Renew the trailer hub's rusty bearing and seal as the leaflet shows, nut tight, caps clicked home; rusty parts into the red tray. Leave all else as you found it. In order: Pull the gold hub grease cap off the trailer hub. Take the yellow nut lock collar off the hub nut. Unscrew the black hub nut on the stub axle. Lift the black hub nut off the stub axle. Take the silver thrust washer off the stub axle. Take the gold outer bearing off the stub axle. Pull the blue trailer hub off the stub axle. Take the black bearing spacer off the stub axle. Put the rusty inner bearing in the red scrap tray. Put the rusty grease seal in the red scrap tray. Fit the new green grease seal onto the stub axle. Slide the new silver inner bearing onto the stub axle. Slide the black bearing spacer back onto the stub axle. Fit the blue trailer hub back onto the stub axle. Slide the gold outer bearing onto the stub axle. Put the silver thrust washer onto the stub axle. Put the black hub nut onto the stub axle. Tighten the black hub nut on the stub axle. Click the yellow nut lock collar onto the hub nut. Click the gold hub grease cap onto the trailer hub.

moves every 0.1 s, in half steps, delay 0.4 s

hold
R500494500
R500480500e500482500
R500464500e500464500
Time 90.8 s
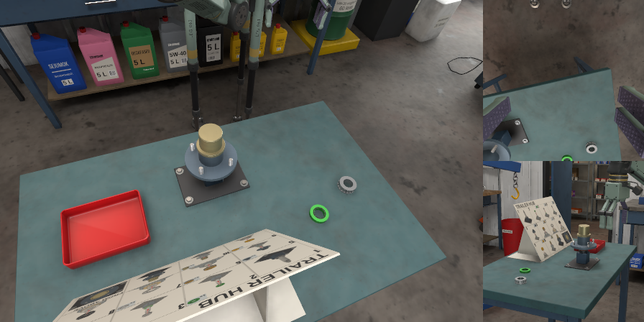C554 R541597429500600500599500515120e462580442

R500454500e500454500
R500460500e498458501
R500472500e497468499
hold
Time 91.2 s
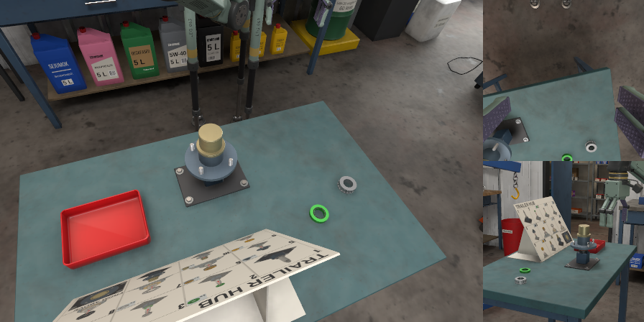C554 R541595429500600500599500515120e463579442

hold
hold
hold
hold
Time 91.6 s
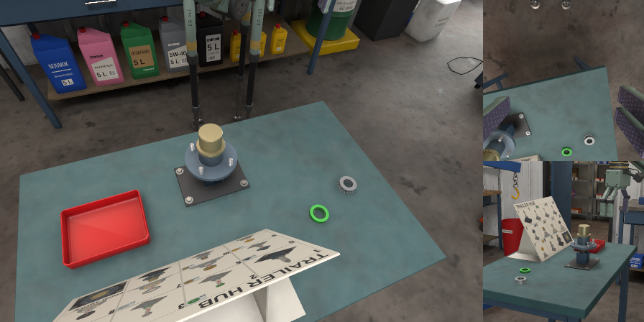C554 R541587429500600500599500515120e463570442

B502499500
B510496500
B524491500
B539486500
B551481501
